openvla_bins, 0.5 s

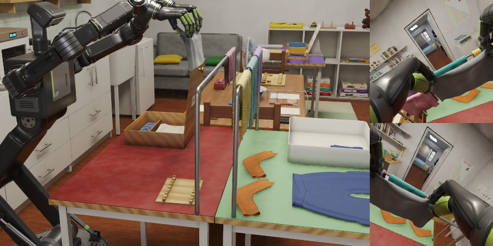R 15 -331 1708, 51 81 29, 85 -42 -32, 0, tips 15 38 124, 21 51 126, 4 53 125, -12 49 120, -27 53 109. L 46 -383 1865, 46 88 4, -85 43 31, 0, tips 15 -39 123, 20 -52 126, 5 -50 125, -12 -49 121, -28 -51 109. Base. Camera 1527, -1 -95 -30

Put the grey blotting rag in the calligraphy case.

98 166 126 130 114 134 0 128 128 128 128 128 128 128 128 128 128 128 128 128 128 128 90 166 126 129 114 132 1 128 128 128 128 128 128 128 128 128 128 128 128 128 128 128 128 128 128
